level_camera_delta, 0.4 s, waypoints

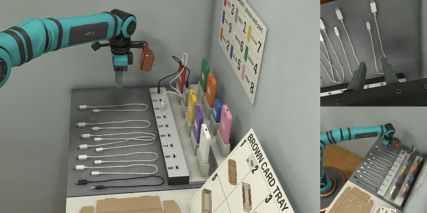R -119 849 1412, -5 100 0, -14 0 99, 34. Base. Camera 976, 2 56 83, 100 -3 0

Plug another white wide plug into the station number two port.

R391577513492501554500 B500500500
